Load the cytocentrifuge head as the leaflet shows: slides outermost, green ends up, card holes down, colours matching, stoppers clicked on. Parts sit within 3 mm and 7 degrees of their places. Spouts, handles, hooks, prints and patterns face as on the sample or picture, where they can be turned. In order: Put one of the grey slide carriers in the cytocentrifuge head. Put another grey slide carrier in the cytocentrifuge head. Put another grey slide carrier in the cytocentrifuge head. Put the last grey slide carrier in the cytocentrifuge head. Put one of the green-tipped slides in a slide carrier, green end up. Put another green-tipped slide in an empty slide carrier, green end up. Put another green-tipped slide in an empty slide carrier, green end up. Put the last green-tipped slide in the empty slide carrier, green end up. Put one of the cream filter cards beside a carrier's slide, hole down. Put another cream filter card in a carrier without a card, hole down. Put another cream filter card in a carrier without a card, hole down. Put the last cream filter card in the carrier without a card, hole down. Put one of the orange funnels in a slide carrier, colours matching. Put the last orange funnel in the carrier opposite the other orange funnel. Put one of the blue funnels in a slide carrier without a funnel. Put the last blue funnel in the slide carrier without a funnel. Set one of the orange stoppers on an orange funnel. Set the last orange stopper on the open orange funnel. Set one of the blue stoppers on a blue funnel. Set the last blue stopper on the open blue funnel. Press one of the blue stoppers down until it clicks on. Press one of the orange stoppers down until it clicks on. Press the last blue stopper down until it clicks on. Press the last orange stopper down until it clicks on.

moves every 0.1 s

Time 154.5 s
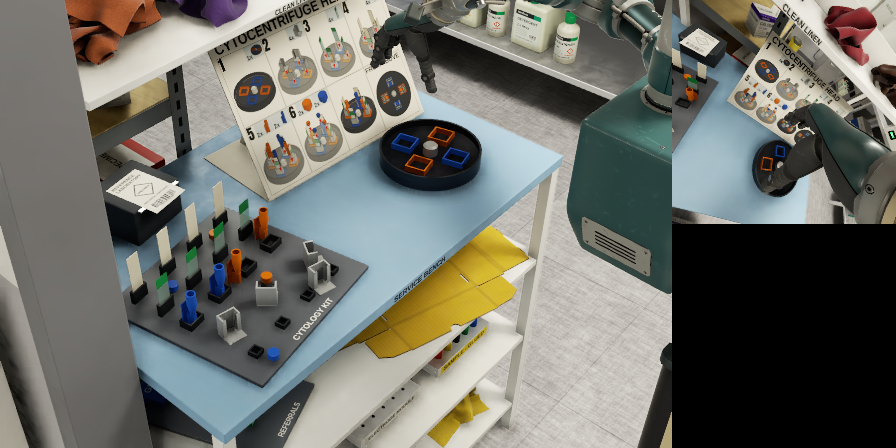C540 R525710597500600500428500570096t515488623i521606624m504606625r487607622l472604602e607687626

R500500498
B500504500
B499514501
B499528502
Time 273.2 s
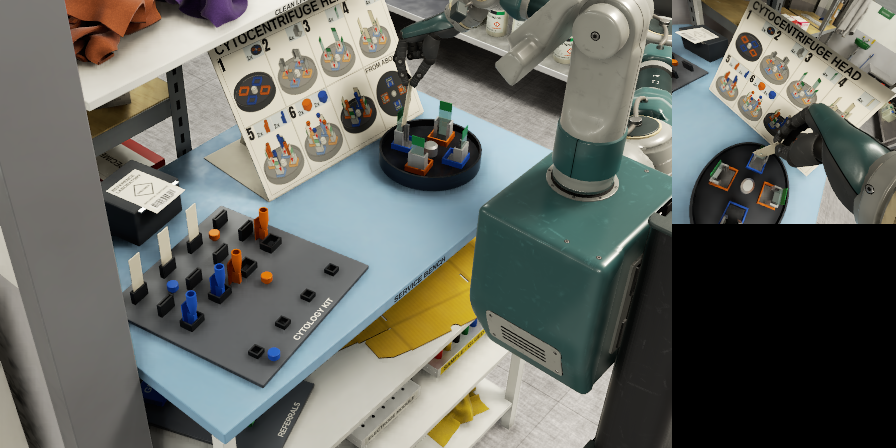C540 R530738639483597480411494546000t515541624i524553625m506555625r490542557l478541552e620692582

hold
R500500498
hold
Rt502506498m500496498
hold
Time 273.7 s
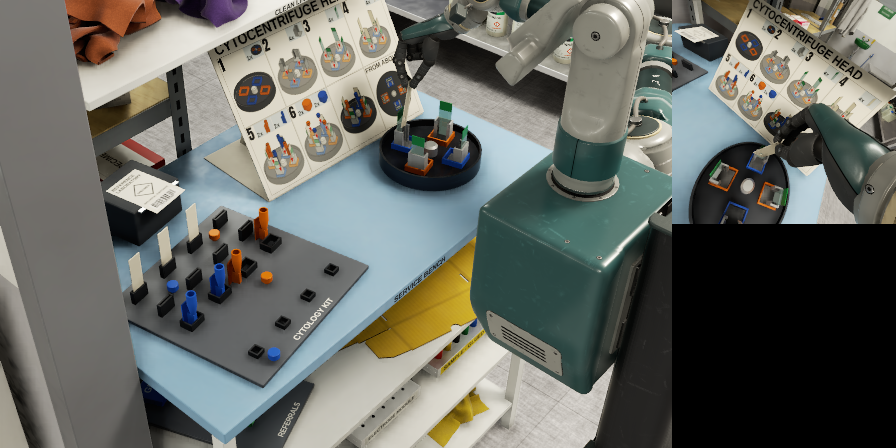C540 R530739639483597481412494546000t515541624i524553625m506554625r490542557l478541552e620692582

hold
R499499499502501499500
R497500499506503497500
R495501499508504496500
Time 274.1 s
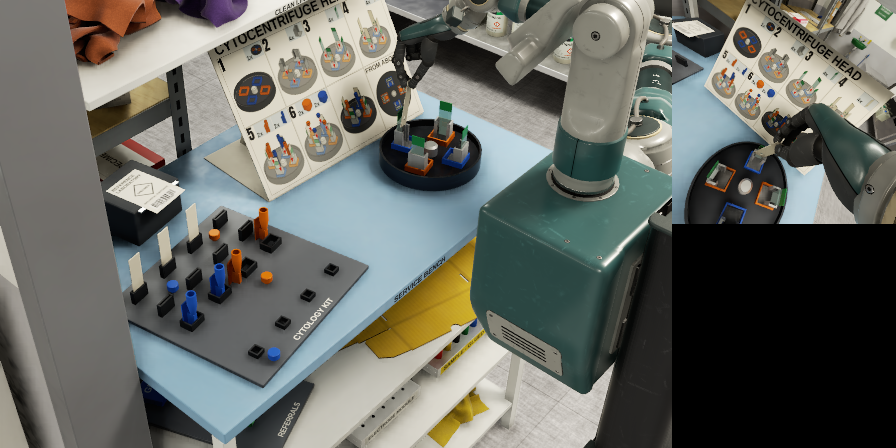C540 R530739639486598486413494548000t516541624i524553625m506554625r490542557l478541552e620692582

R496502499506502497500
R498503499
R500504500501500500500
R501504499501500499500
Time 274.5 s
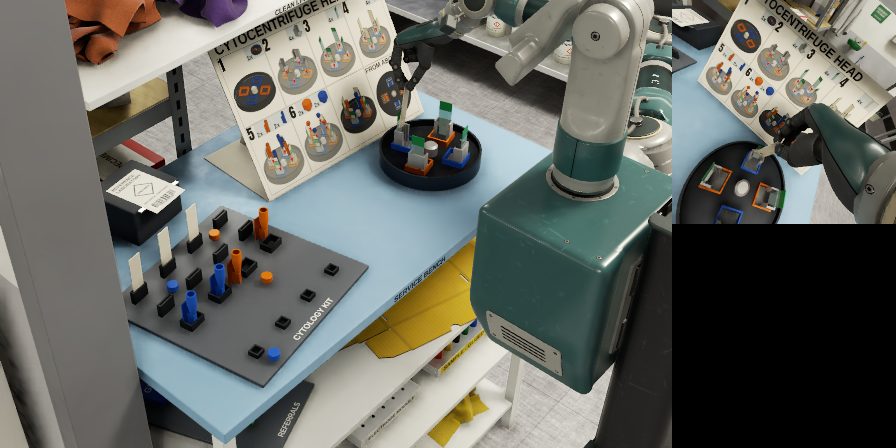C540 R529741640487599490413494549000t516541624i524553625m506554625r490542557l478541552e620692582

R500502497503500499500
R499502494504500498500
R498503493505500498500
R497503493505500497500
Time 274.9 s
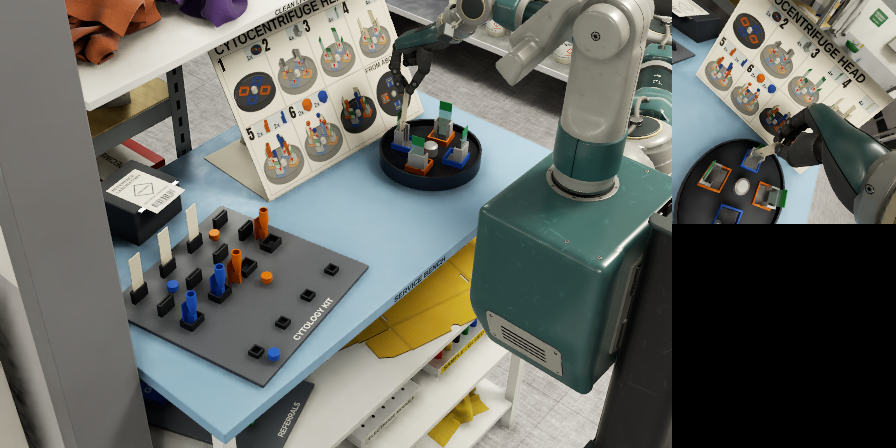C540 R529743639490599495413494548000t516541624i524553625m506554625r490542557l478541552e621692582

R497503494505500497500
R497502494505500498500
R498503494505500498500
R498504493506500497500
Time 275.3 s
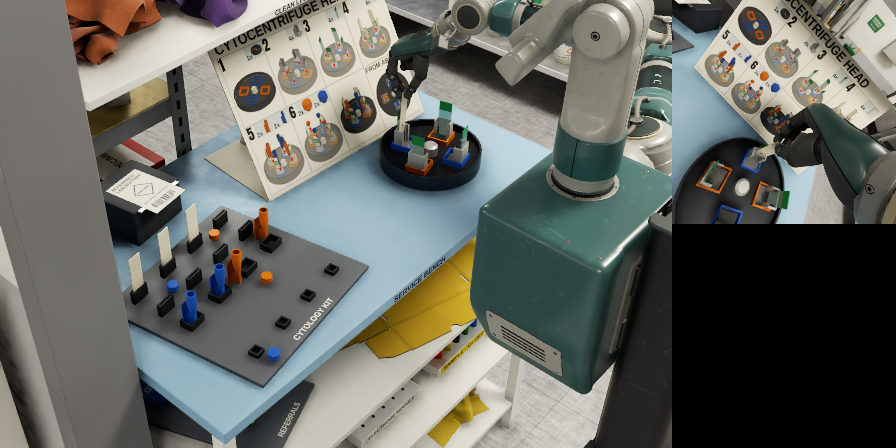C540 R528744637493600502412493548000t516541624i524553625m506554625r490542557l478541552e622692581

R498504494506500497500
R497504494505500498500e500498500
R498504495504500498500e500497500
R498504495504500498500
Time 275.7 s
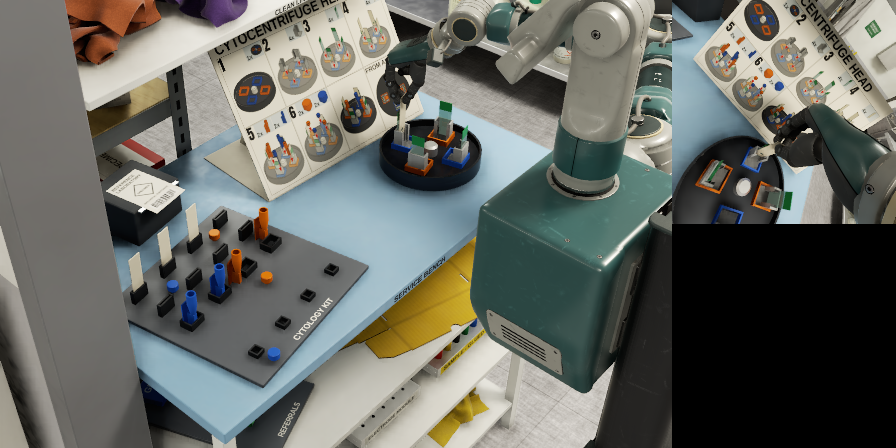C540 R527746636497600508412493548000t516541624i524553625m506554625r490542557l478541552e622691581

R499505496
R500505498
R501506499
R500506499
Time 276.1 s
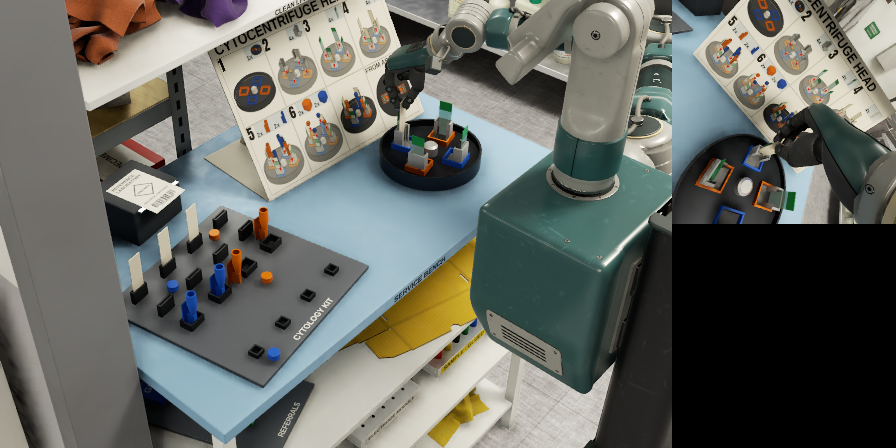C540 R527748635497599510412493547000t516541624i524553625m506554625r490542557l478541552e622691581

R500504498
hold
hold
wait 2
Rt501504499i499497499m500498499
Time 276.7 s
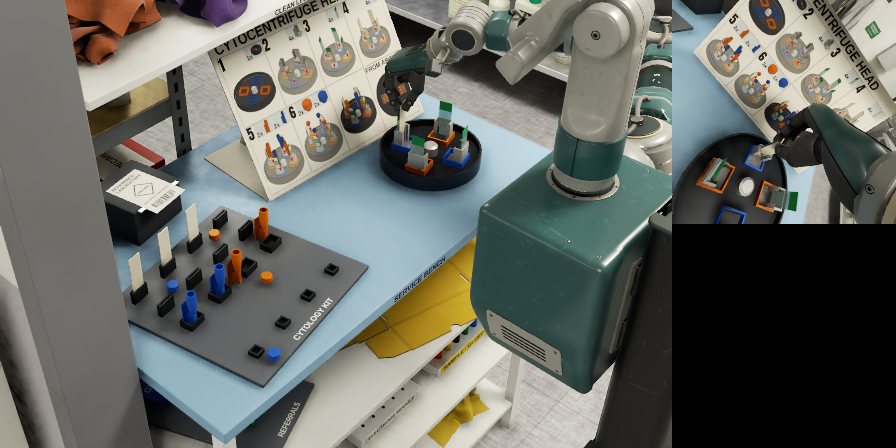C540 R527749635497599510412493547000t516541624i524553625m506554625r490542557l478541552e622692581

Rt500501500i500499500m500499500
Rt500499500i500501500m500501500
Rt500499500i500502500m500502500
Rt500498500i500502500m500503500
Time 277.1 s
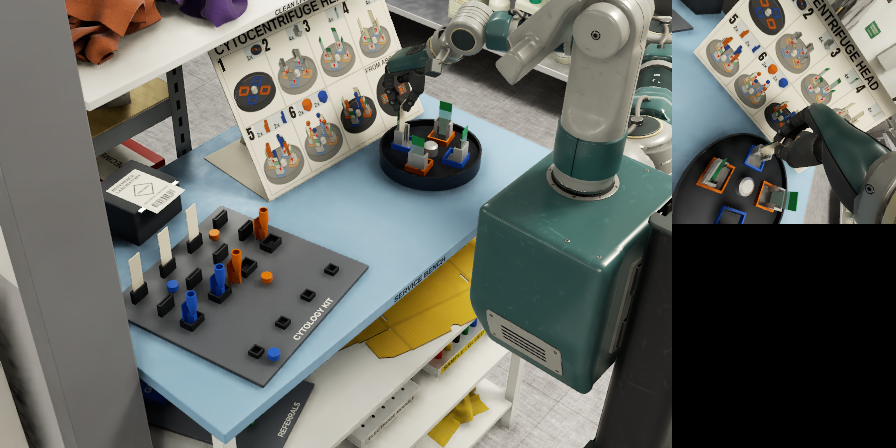C540 R527749635497599510412493547001t515539624i524555625m506556625r490542557l478541552e622692581

Rt500497500i500503500m500503500
Rt500495500i500505500m500504500r500500502l500499502
Rr500499504l500500503
Rt500497500l500499503
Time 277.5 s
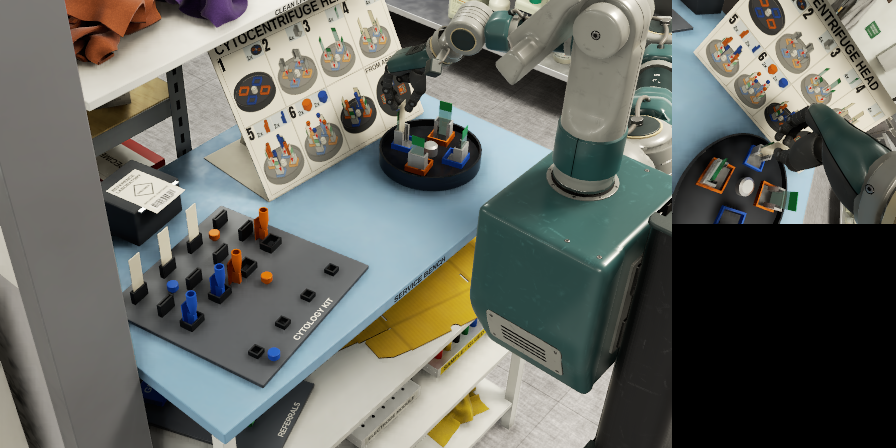C540 R527749635497599510412493547010t515535624i524560625m506560625r490542560l478541554e622692581

Ri499501500
R500498498t500499500r500500502l501498503
R500497498l501499503
R500492498r500500502l501499503
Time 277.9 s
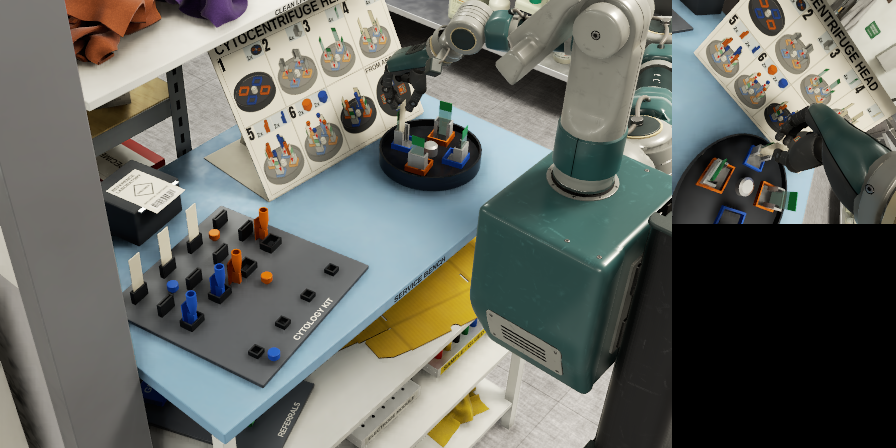C540 R527749635497599510412493547011t515534624i523560625m506560625r490541563l479539557e622692581

R500482498r500500502
R495475494r500500502l500500502
R481478483499500500500
R467486471r500499501
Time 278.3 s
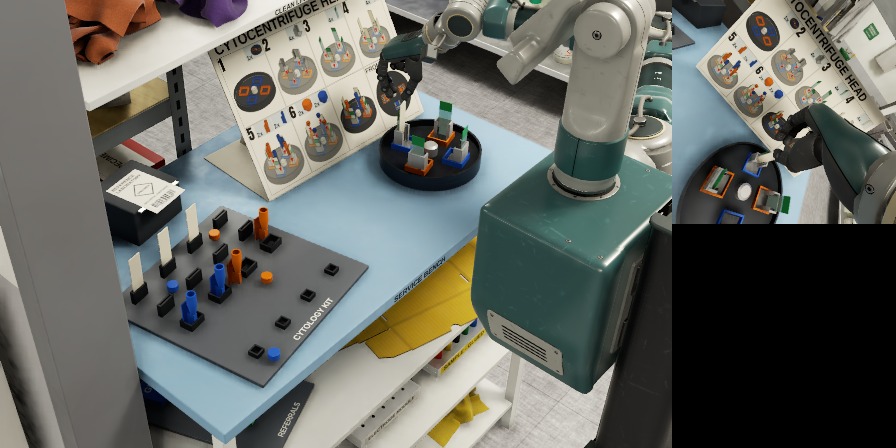C540 R523741632497600509412493547011t515534624i523560625m506560625r490541565l479539560e622690582

R458493463499501500500r500499501
R456497461499501500500e472500508
R455499460e468499508
R455500460499500500500
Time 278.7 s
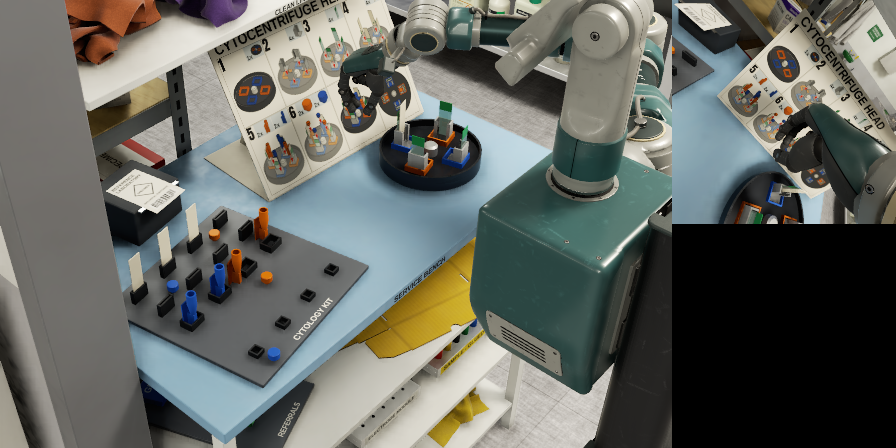C540 R505740617497600508413494548011t515534624i523560625m506560625r490540566l479539560e611690585

R455501459499501501500
R455501459498501501500
R455501459
R455501460499500500500e455503500
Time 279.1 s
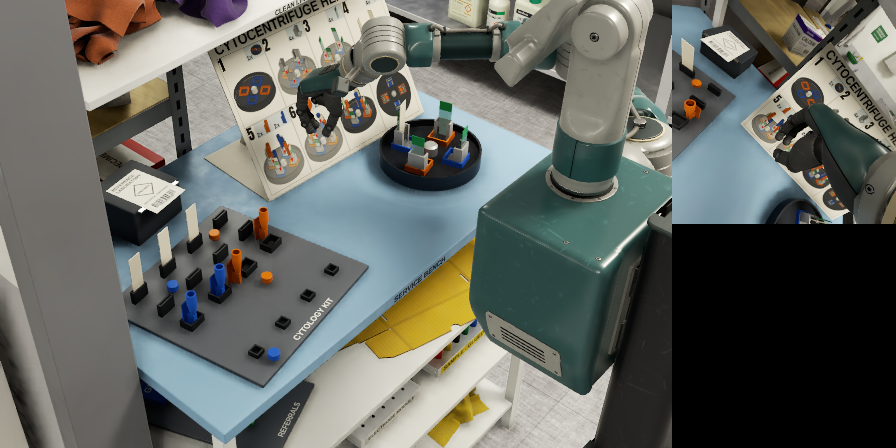C540 R487741601497600506413494549011t515534624i523560625m506560625r490540566l479539560e595692587

R455501460499500500500e454502498
R455501460e455500496
R456502460499501500500
R456500461499501501500
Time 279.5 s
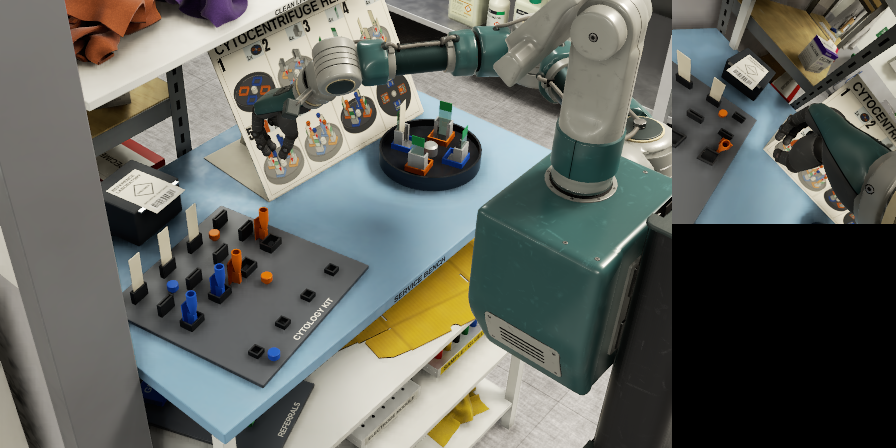C540 R469741586497600505414495550011t515534624i523560625m506560625r490540566l479539560e577692585

R455500459
R456501459499500500500
R455501459499501500500e452500480
R456501460499501500500e453499477
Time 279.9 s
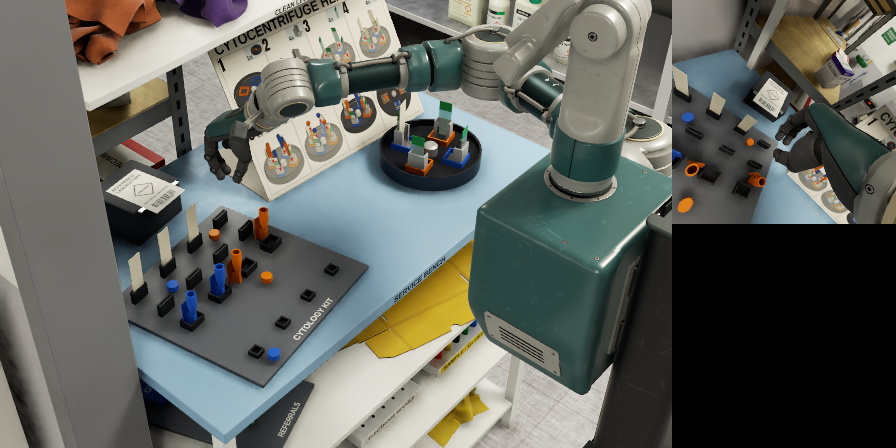C540 R453742572497600503414496551011t515534624i523560625m506560625r490540566l479539560e557694579

R456501460499501501500e452501473
R456503461e455504470
R457504462499500501500e456503467
R462506465499500500500
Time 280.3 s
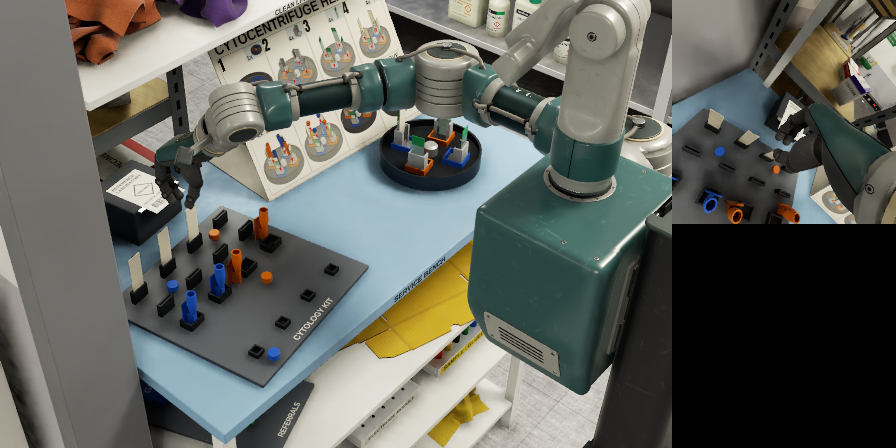C540 R433743555496600501414496551011t515534624i523560625m506560625r490540566l479539560e539694567

R471508472
R482510482
R492509492500500501500
R498507497
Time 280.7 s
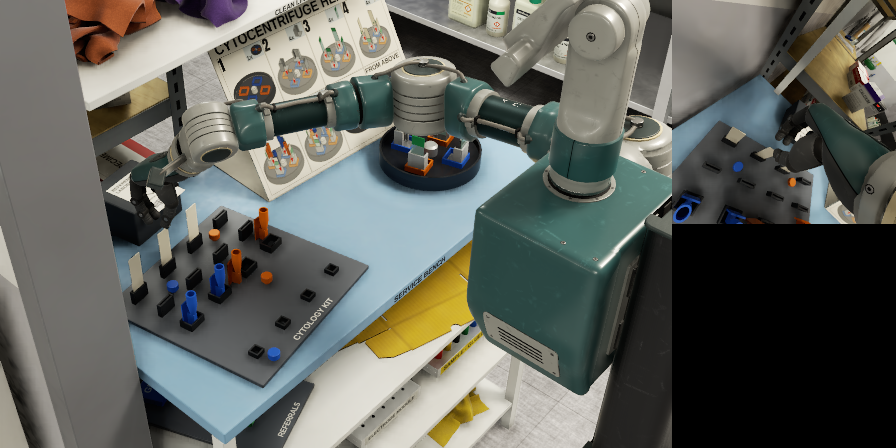C540 R426747549497600501414497552011t515534624i523560625m506560625r490540566l479539560e530696559

R501505499
R501503499
hold
hold
hold
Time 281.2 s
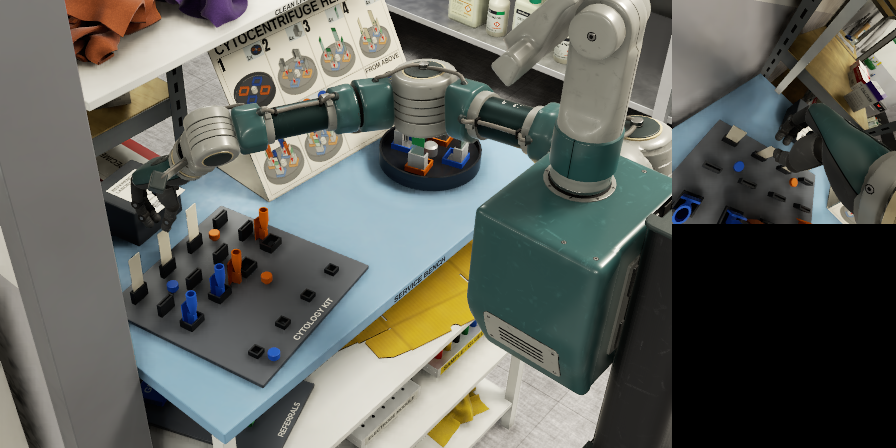C540 R426748549496600501414496552011t515534624i523560625m506560625r490540566l479539560e530697559

R501507499501500501500t500504500i500496500m500496500
R502515498501500502500t500505500i500495500
R502518498t500505500i500495500m500495500
R501512498t500505500i500495500m500495500
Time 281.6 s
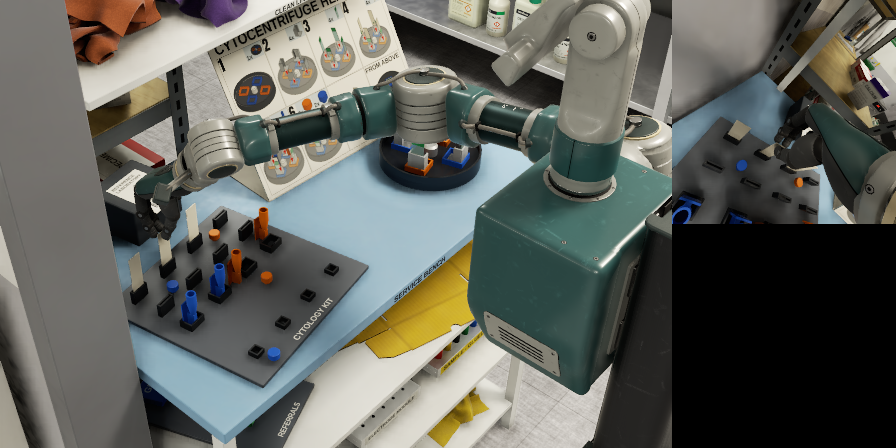C540 R427753549494600501414495552002t515538624i523555626m506555625r490540566l479539560e531700559

R501505499t500505500i500495500m500495500
R501502498t500501500i500499500m500500499
Rt500505498i499498499m500499499r500500499l500500499
Rt501507497i499498498r500500497l501500497
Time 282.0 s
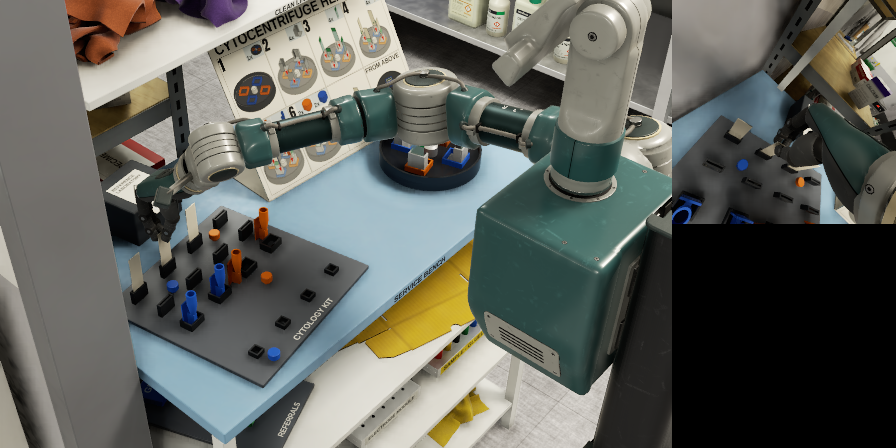C540 R427754548494600501414495552000t515540624i523554626m506554625r490540565l478539559e531701559

Rt501508497i499496498m500496499
R500497499r500500497l501501497
R500492499r500500497l501500497
R500483499l500500498
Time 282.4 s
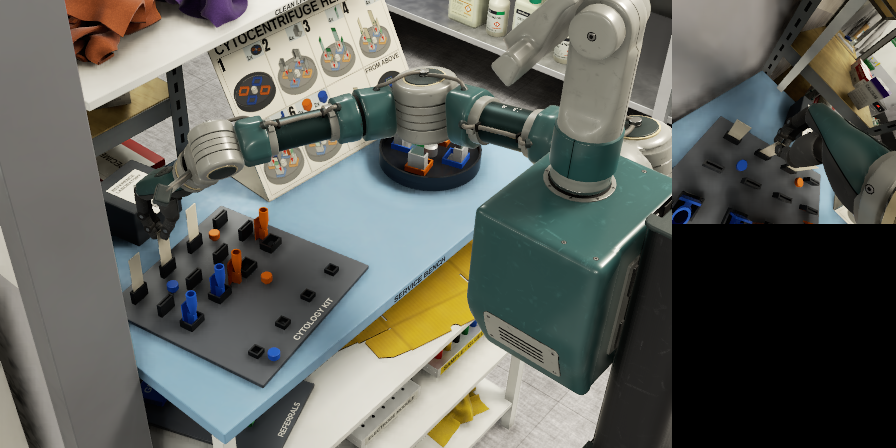C540 R427753549495600501414495552000t515541624i523554625m507553625r490540561l479539555e531700559

R500473499r500500497l500500498e499484502
R507467503501497500500
R520468511502491500500
R534474520502485499500r500501499l500501499
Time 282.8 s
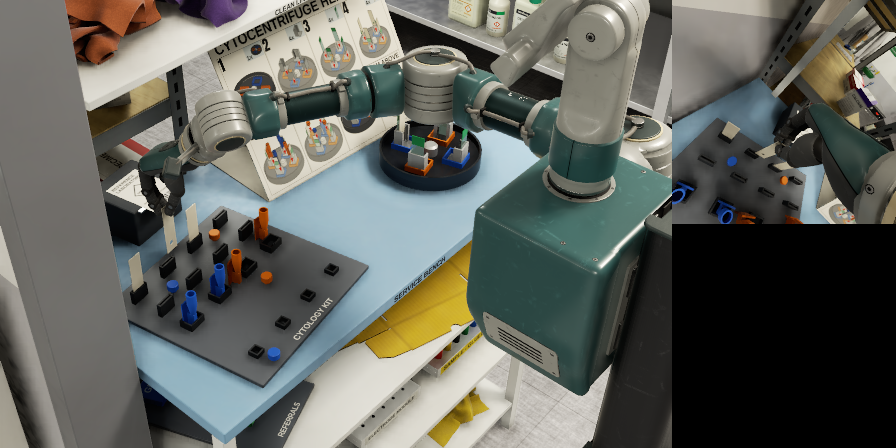C540 R431741551494600503411494545000t515541624i523554625m507553625r490540559l479539554e534694563

R543480527502482499500
R547486529502481499500e552493536
R548490529503480500500r499501499l500501499
R548491528503480499500
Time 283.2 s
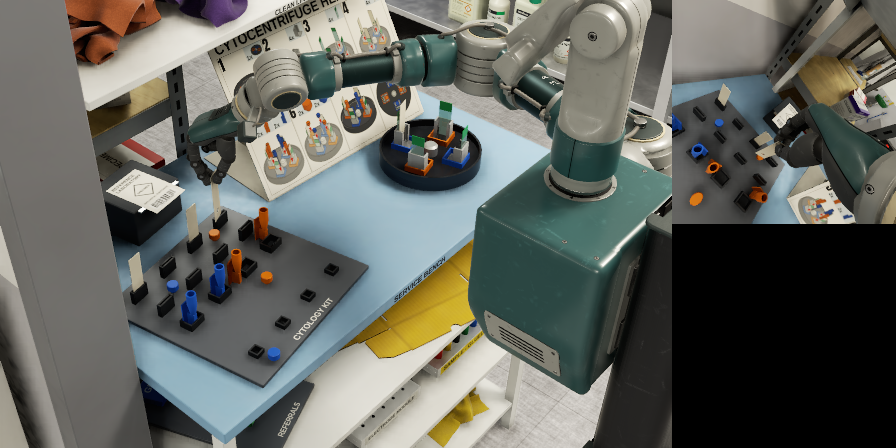C540 R450736563494600505402493519000t515541624i523554625m507553625r490542558l478541552e554691578

R548492528503480499500
R548493528503480499500
R549494529503480500500e553498514
R549493529502480500500
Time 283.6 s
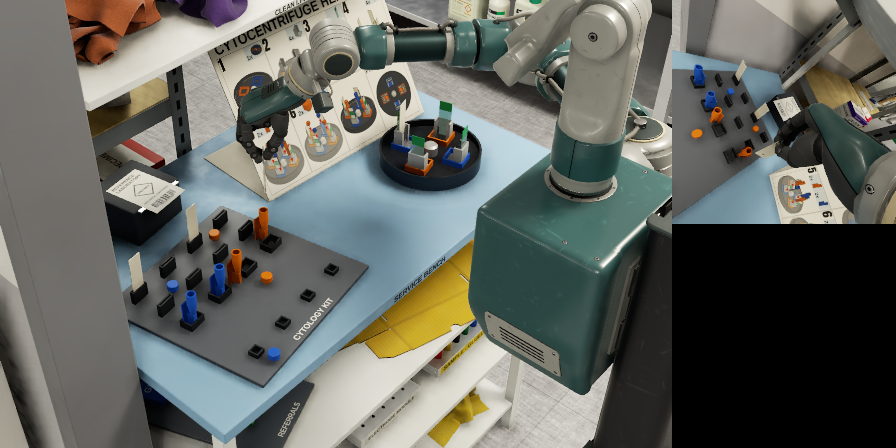C540 R467733573493600507400494495000t515541624i523554625m507553625r490542557l478541552e576691585

R549493529502480500500
R548493528503480500500
R548494528503480500500
R549493529503480500500
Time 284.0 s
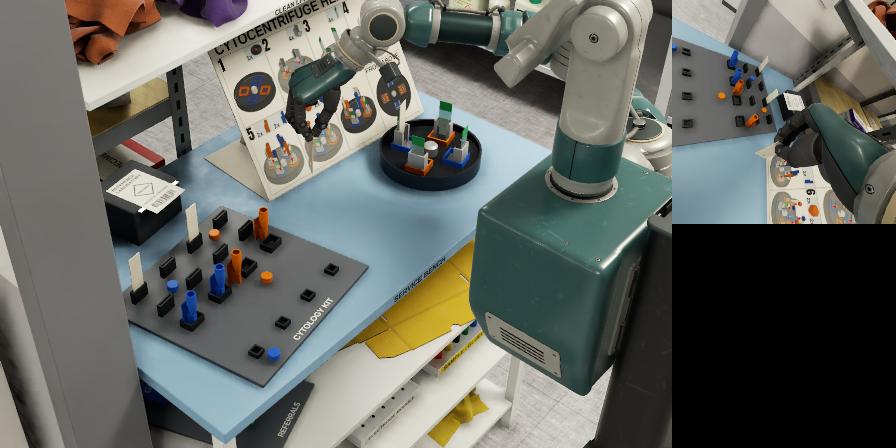C540 R489730587490599508407494465000t515541624i523554625m507553625r490542557l478541552e594692587

R549493529502480501500e533499498
R549493529502480501500
R549493529503480501500
R549494529503480501500
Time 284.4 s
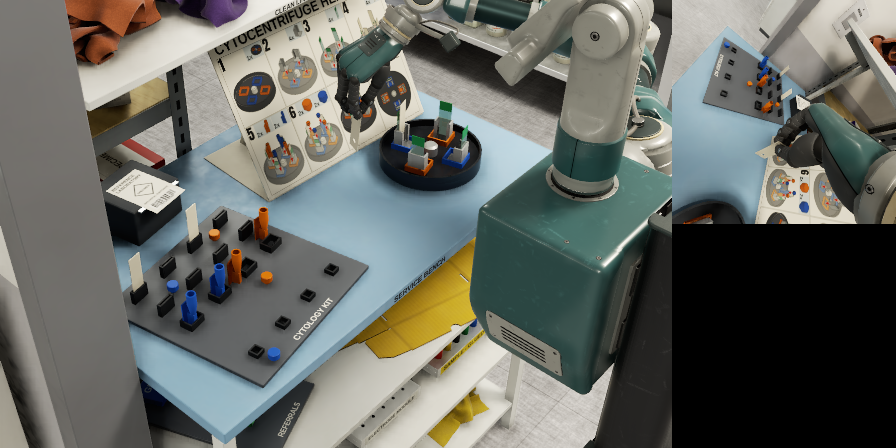C540 R508727599486599508420494441000t515541624i523554625m507553625r490542557l478541552e607692585

R549494528502480501500
R549496528502480501500
R549498528502480501500e511497497
R548506526502481501500
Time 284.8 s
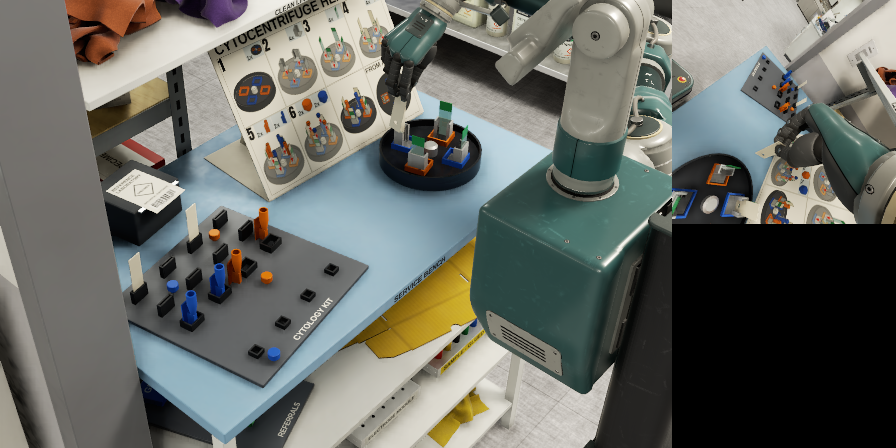C540 R528726611481598506439493421000t515541624i523554625m507553625r490542557l478541552e614692584

R544516521501482501500t501506498i500496499m499496498r500501500
R533525513501485501500
R517527503501490500500
R505522497501495500500
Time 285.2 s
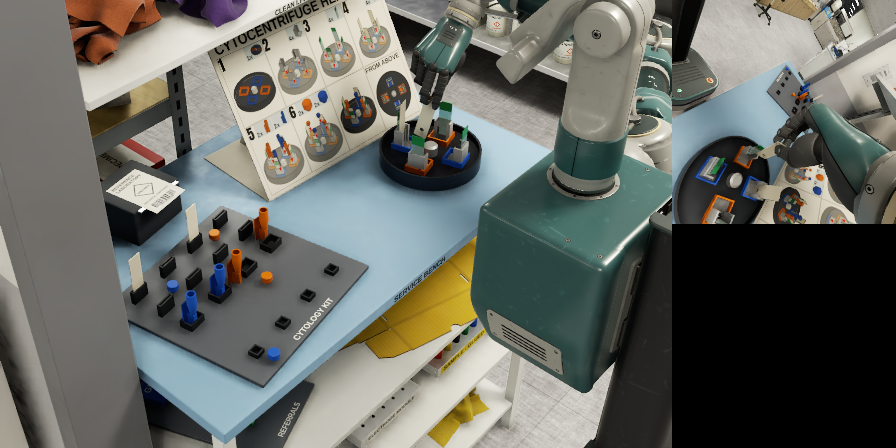C540 R539734616479598504453493412000t515540624i524553625m506553625r490542557l478541552e617693583

R499515495
R499507496
R499504497
hold
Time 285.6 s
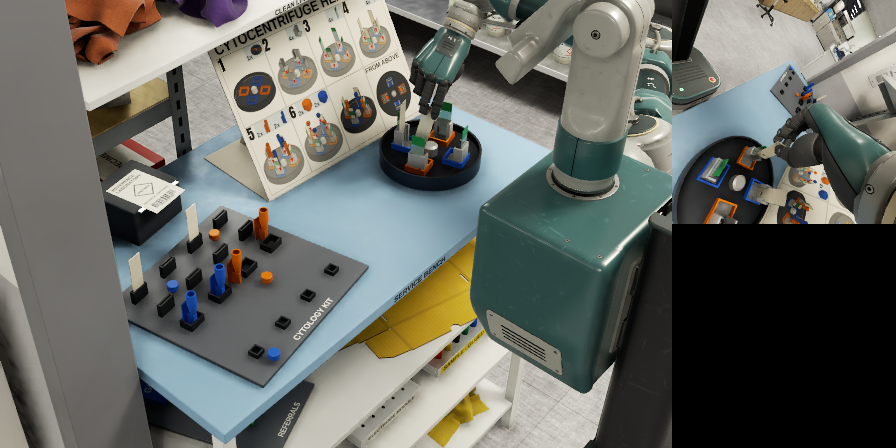C540 R539739615479598504455493411000t515540624i524553625m506553625r490543558l478541552e617695583

R500500498
hold
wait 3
R499500497500499500500
R499502495
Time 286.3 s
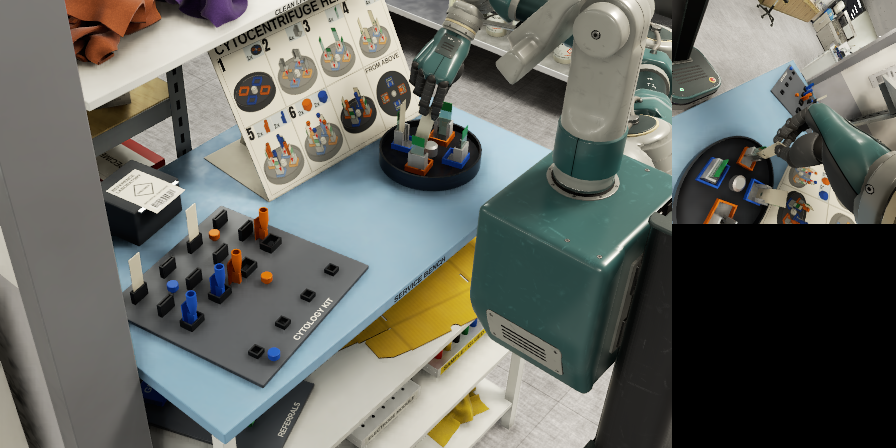C540 R539739614479598503455493411000t515540624i524553625m506553625r490543558l478541552e617695583

R499503494501499500500
R499503494501499500500
R500503495
R500504496
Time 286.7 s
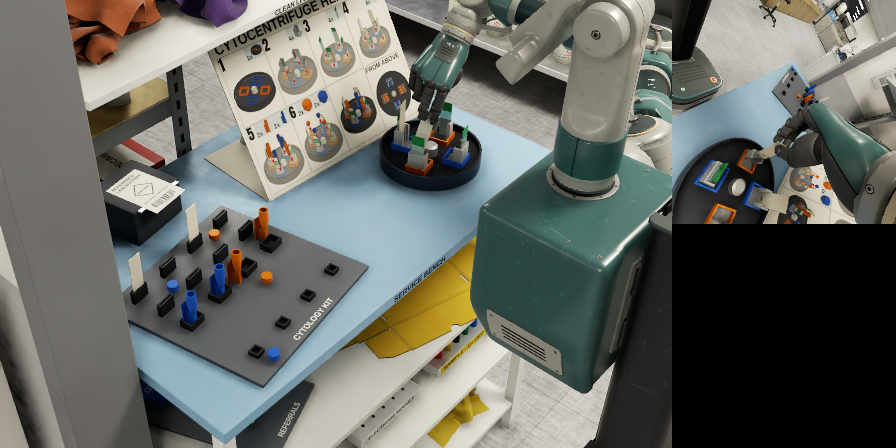C540 R538741613478598504456494410000t515540624i524553625m506553625r490543558l478541552e617695583

R501504498500500499500
R501503498
R500503499499500498500
R497503500499500496500
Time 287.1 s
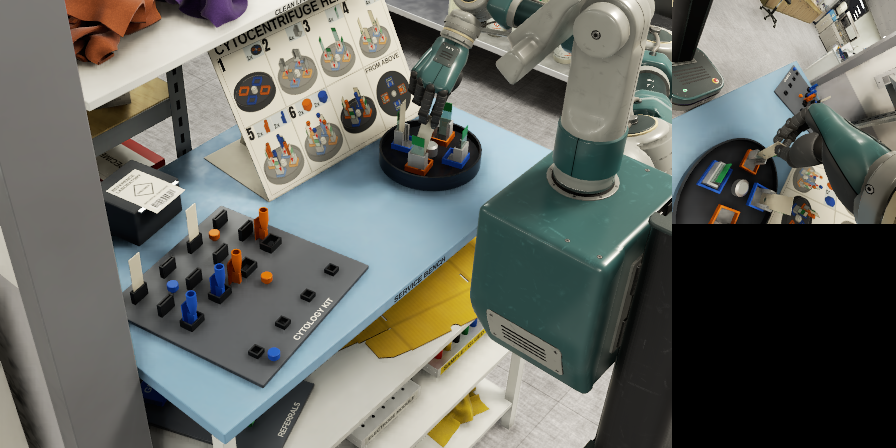C540 R539742613481598503456494410000t515540624i524553625m506553625r490543558l478541552e617696583

R495503501498500495500
R494502501498500495500
R495503500497500495500
R495503501497500495500
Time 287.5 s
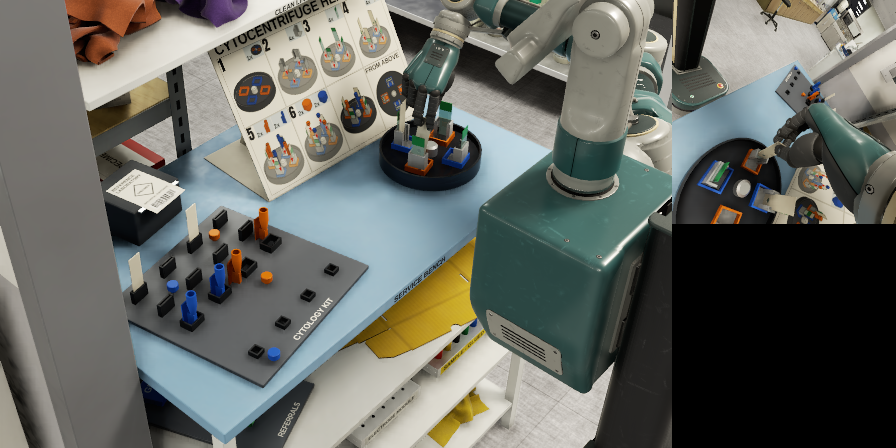C540 R536744614488599499456494411000t515540624i524553625m506553625r490543558l478541552e611697584

R495504501497500495500
R496504501498500495500
R496504500498500494500
R496504500498500495500
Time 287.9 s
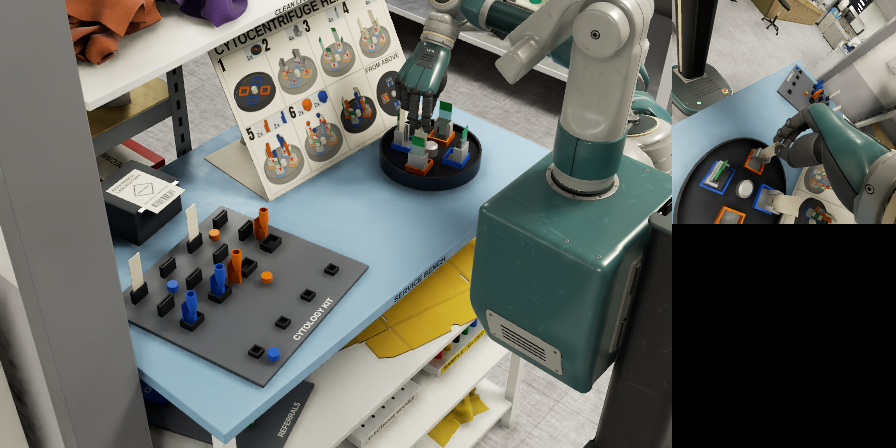C540 R535746615495600496455494411000t515540624i524553625m506553625r490543558l478541552e605697585

R496504500498500496500
R498505499498500497500
R499505499499500498500
R500506498e495499501
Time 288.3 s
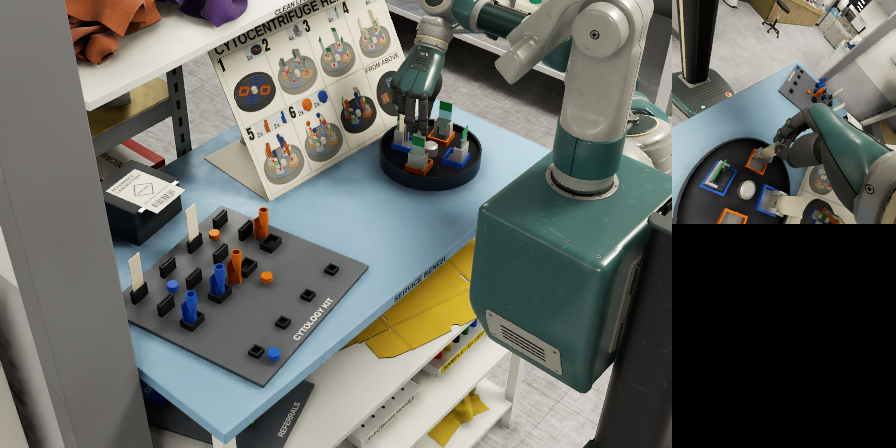C540 R534748615499600493455494411000t515540624i524553625m506553625r490543558l478541552e600698586

R500506498
hold
R500501499
hold
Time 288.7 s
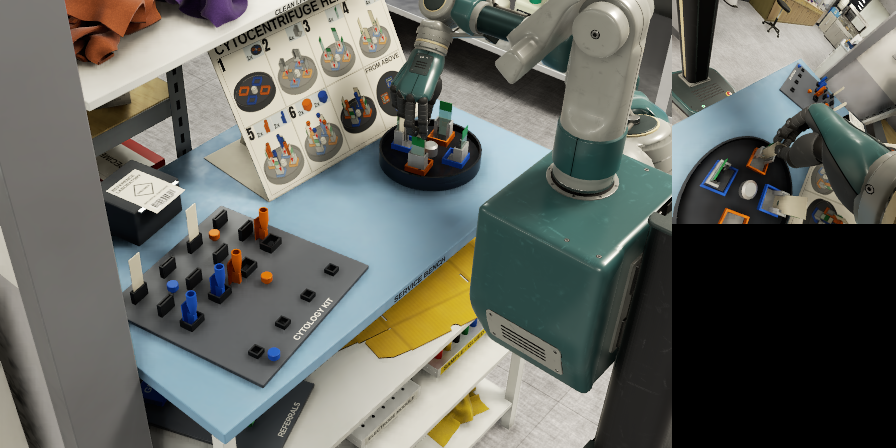C540 R534750615499600494455494411000t515540624i524553625m506553625r490543558l478541552e600698586

hold
hold
Rt501507498i498496498
hold
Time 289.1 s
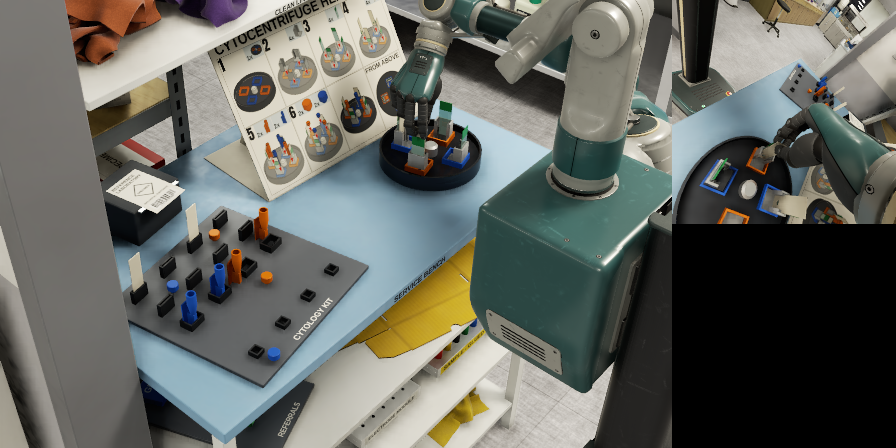C540 R534750615499600494455494411000t515540624i524553625m506553625r490543558l478541552e600698586

Rt501505499i499497499m500498499
Rt500501500i501499500m500499500
Rt500499500i501501500m500501500
Rt500499500i500502500m500502500
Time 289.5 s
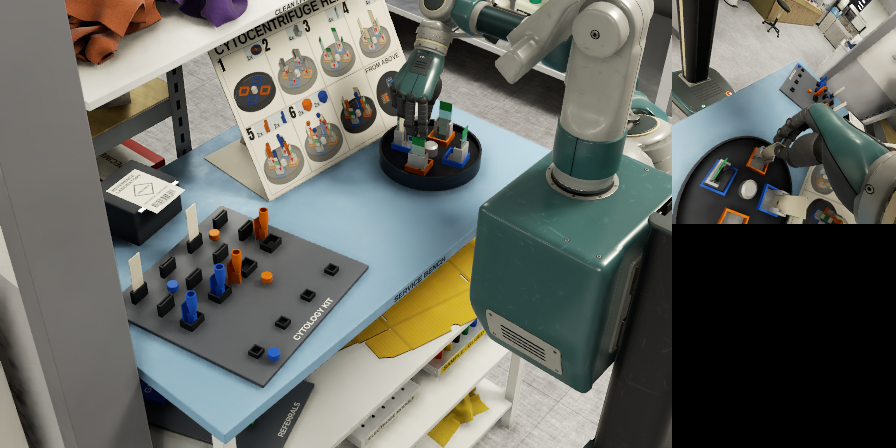C540 R534750615499600494455494411000t515539625i524554625m506554625r490543558l478541552e600698586

Rt500498500i500503500m500502500
Rt500498500i500503500m500503500
Rt500496500i500505500m500505500r500500502l500500502
Rt500496500r500500503l500500503
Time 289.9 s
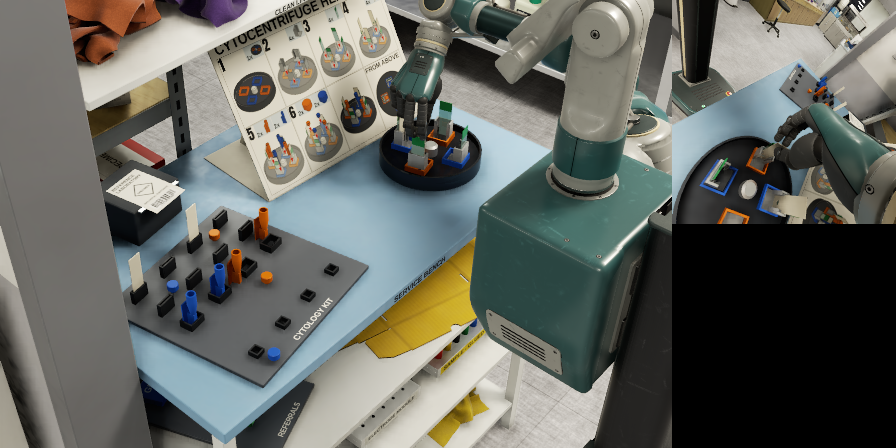C540 R534750615499600494455494411007t515536625i524558625m506558625r490542559l478541553e600698586

Rr500498506l500500503
Rl501498504
Rr500500502
R500497498r500500502l501499503
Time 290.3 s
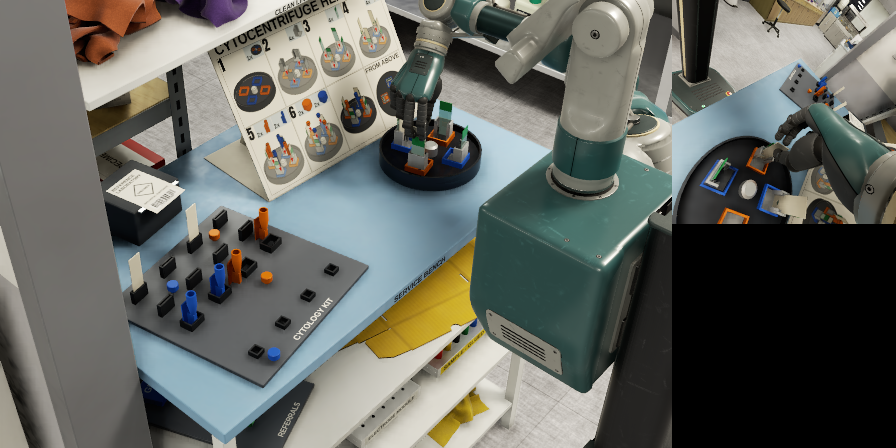C540 R534750615499600494455494411011t515534625i524560625m506560625r490541564l479539558e600698586

R500493498r500500502
R500482498
R496475495500502499500r500499501l500500501
R482477486500507498500
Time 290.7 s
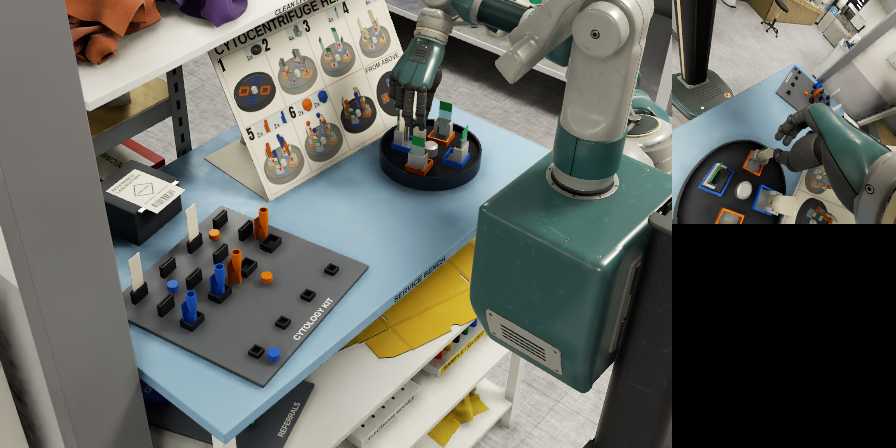C540 R533743614499600494453494412011t515534625i524560625m506560625r490540566l479539559e601696586

R467485476499513498500
R457493469498517497500
R453497466498519497500e492499501
R452499466498520497500
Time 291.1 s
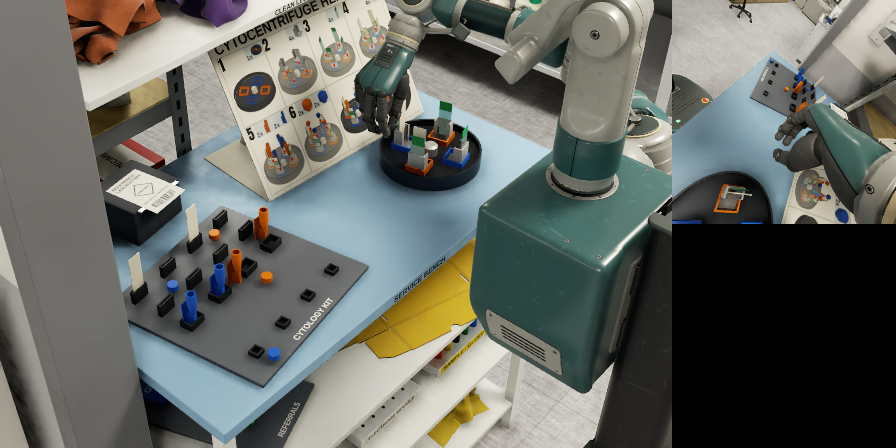C540 R516740603502600491434495425011t515534625i524560625m506560625r490540566l478539560e599696586

R452499466498520498500
R452500466497519498500
R452500466497519498500
R452501466497520498500e478500500
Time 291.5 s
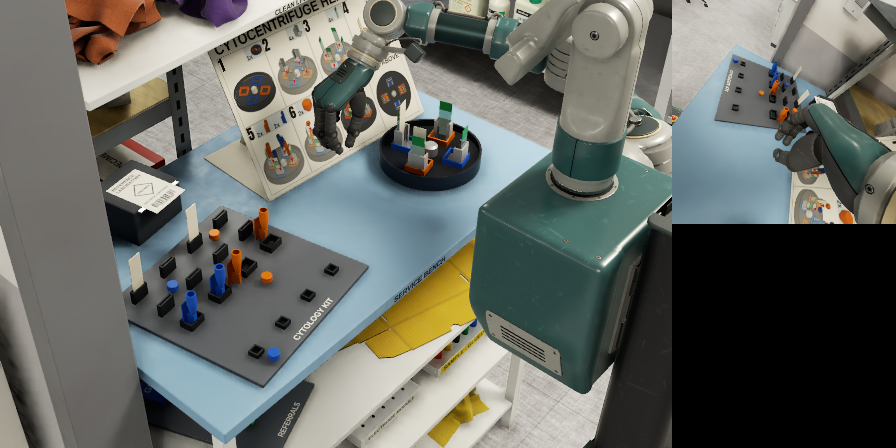C540 R497740589503599487416495446011t515534625i524560625m506560625r490540566l478539560e592697586

R452501465497520498500e478498499
R452500466497520498500e475499498
R453500466497519499500e472500497
R453501466496519499500e470498496
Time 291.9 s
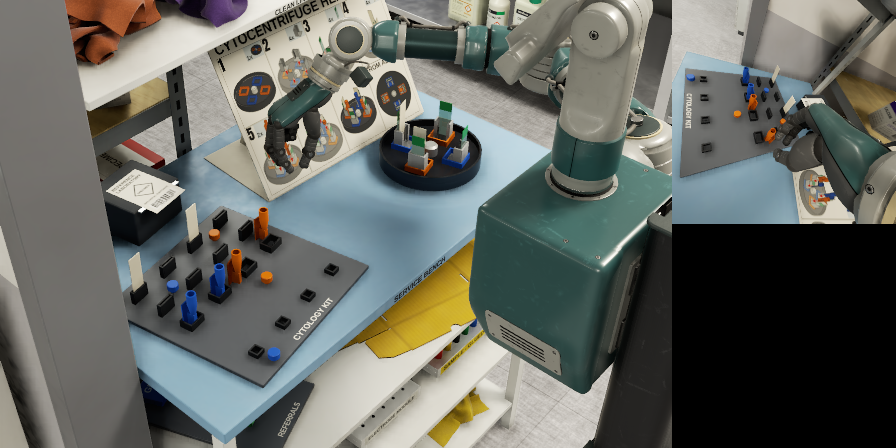C540 R478741576502598482405496470011t515534625i524560625m506560625r490540566l478539560e582696586

R453501466496519499500e467494495
R452501466496520499500
R453500466496520500500
R453500465496520500500
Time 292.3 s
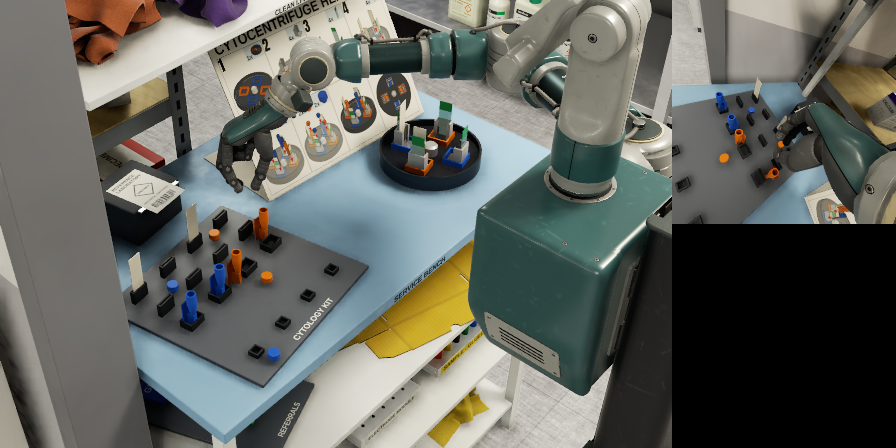C540 R458741563497597476400496497011t515534625i524560625m506560625r490540566l478539560e568693583

R453500465496520500500
R453500465496520500500
R453501466496520501500e456495478
R454501466496520501500e457493475
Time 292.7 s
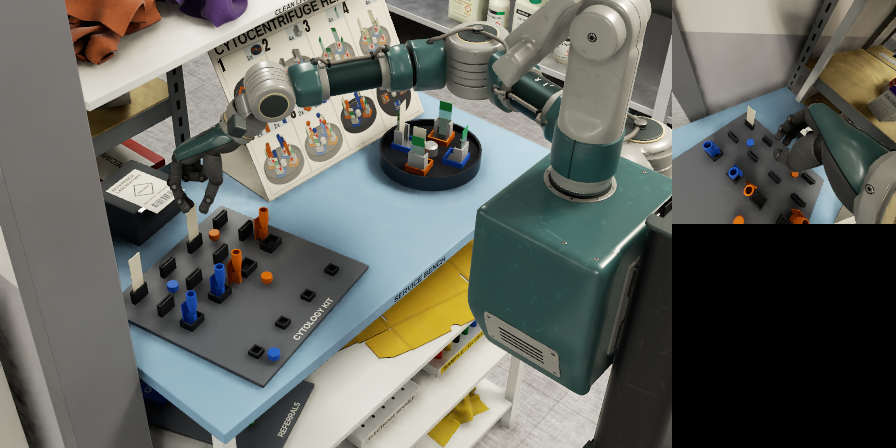C540 R439742549490596472403497524011t515534625i524560625m506560625r490540566l478539560e551691576

R454502466496519501500
R456504466496519501500
R459506469496518501500
R469509476497515501500
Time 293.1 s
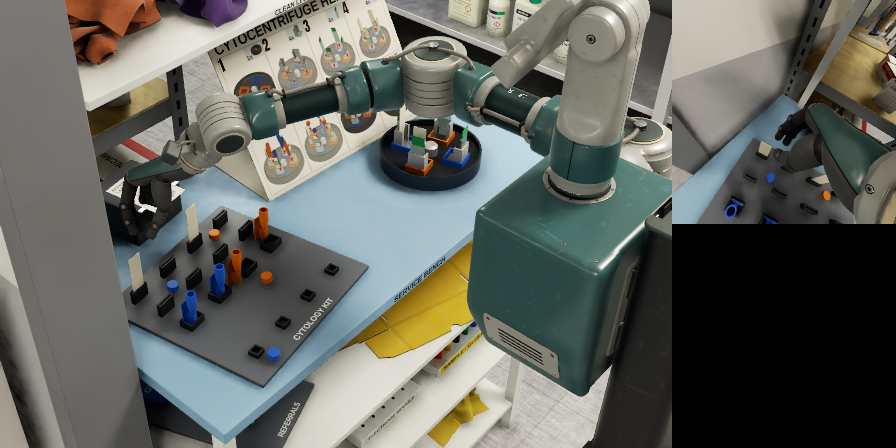C540 R421744537482594470412498547011t515534625i524560625m506560625r490540566l478539560e534691564

R480510484498510501500
R491509492500505501500
R498508497500502501500
R501505500
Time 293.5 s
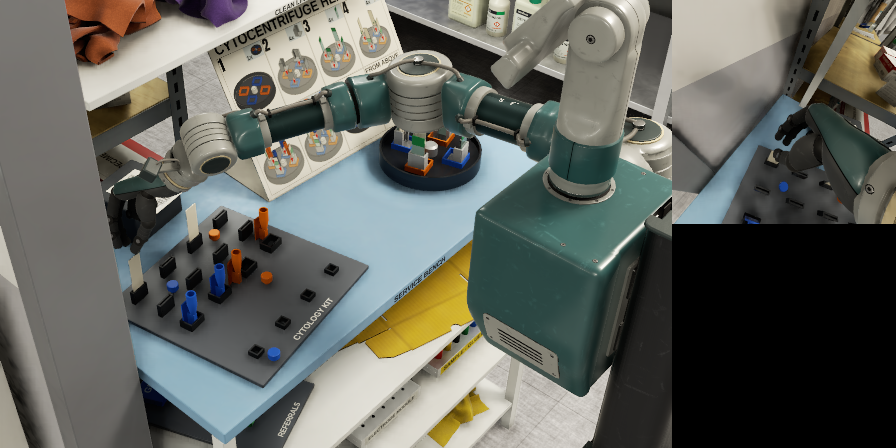C540 R417747534479593471415498553011t515534625i524560625m506560625r490540566l478539560e529693558

R501503500
hold
hold
hold
R501508499t500505500i500496500m500496500
